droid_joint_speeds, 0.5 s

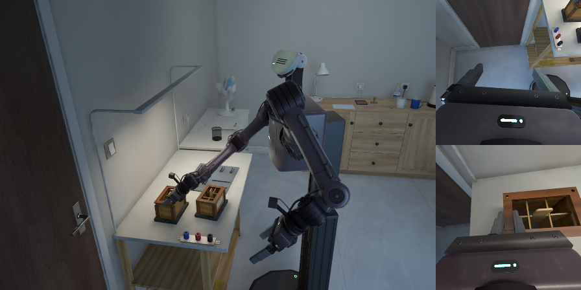R joints 37 22 -66 73 9 -61 -107, 655 -132 123, 71 -22 -67, -30 -96 0, 19. L joints 154 32 91 122 75 20 -83, 269 511 377, 65 -21 -73, -38 -92 -8, 110. Torso joints 859. Base. Camera 394 1252 1055, -2 -91 -41, -100 4 -4

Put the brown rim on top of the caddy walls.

[0.00, -0.02, -0.03, -0.07, 0.02, 0.05, 0.01, 1.00, 0.00, 0.00, 0.00, 0.00, 0.00, 0.00, 0.00, 0.00, 0.000, 0.000, 0.000, 0.000]
